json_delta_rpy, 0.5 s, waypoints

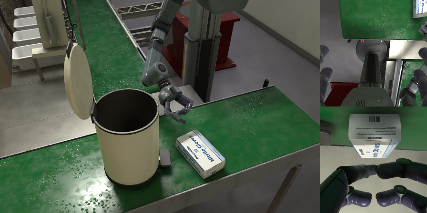R 537 -446 986, 83 17 -53, -21 98 -2, 0, tips 0 1 176, 22 13 130, -22 13 130, -22 -13 130. L 452 -22 1556, 0 0 -100, 0 -100 0, 151, tips 22 88 176, 22 -88 176, -22 -88 176, -22 88 176. Camera 1318 -864 1864, -69 27 -67, 36 93 0

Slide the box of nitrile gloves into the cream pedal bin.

{"right": {"position": {"x": -1.6, "y": 2.1, "z": -11.8}, "rotation": {"roll": 1.2, "pitch": -1.1, "yaw": -1.3}, "thumb": {"thumb_x": 1.5, "thumb_y": -7.0, "thumb_z": 3.0}, "index": {"index_x": 0.0, "index_y": 2.0, "index_z": 7.0}, "middle": {"middle_x": 0.0, "middle_y": 2.0, "middle_z": 7.0}, "ring": {"ring_x": 0.0, "ring_y": -2.0, "ring_z": 7.0}}, "left": {"position": {"x": 0.2, "y": -0.6, "z": 0.0}}}
